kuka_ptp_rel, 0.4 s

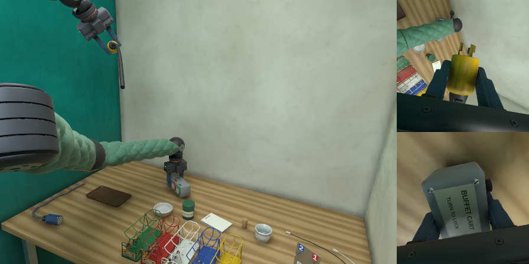R joints 61 15 87 51 119 80 109, 743 -866 33, 0 1 -100, 4 -100 -1, 56. L joints 136 -15 -107 78 -51 37 -94, 614 -549 712, 23 -61 -76, -7 -79 61, 37. Torso joints 850. Camera -441 -297 747, 82 -48 -31, -49 -87 4

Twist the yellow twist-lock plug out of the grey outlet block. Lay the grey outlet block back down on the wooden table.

R: PTP_REL {A1 -1.31, A2 0.25, A3 -0.78, A4 -1.04, A5 1.81, A6 -0.86, A7 1.02}
R: GRIP(85.2)
L: GRIP(1.0)
